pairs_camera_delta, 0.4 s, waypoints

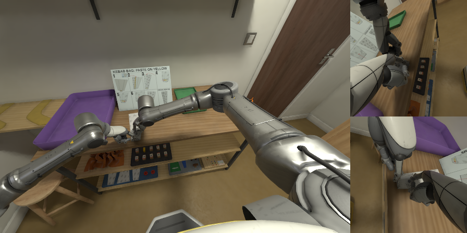R -182 105 713, 26 78 57, -84 -10 53, 0, tips 27 86 102, 31 119 131, 6 44 70, -11 40 64. L -287 157 644, -11 80 58, -60 42 -69, 0, tips 27 -84 102, 31 -118 131, 5 -43 69, -10 -41 64. Base. Head -14 44. Camera 604, 0 -72 -70

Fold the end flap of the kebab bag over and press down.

R: position x=+3 y=+8 z=+6 rotation rx=-1.0 ry=+1.9 rz=-1.8 thumb thumb_x=+0 thumb_y=+0 thumb_z=+1 index index_x=+0 index_y=+2 index_z=-1 middle middle_x=+0 middle_y=-1 middle_z=-1 ring ring_x=+0 ring_y=+0 ring_z=+0 | L: position x=+0 y=-6 z=+11 rotation rx=-7.1 ry=-4.0 rz=+3.7 thumb thumb_x=+0 thumb_y=+0 thumb_z=+1 index index_x=+0 index_y=+0 index_z=+0 middle middle_x=+0 middle_y=+0 middle_z=-1 ring ring_x=+0 ring_y=+0 ring_z=+0 | base forward=+0 left=+0 turn_left=+0.0
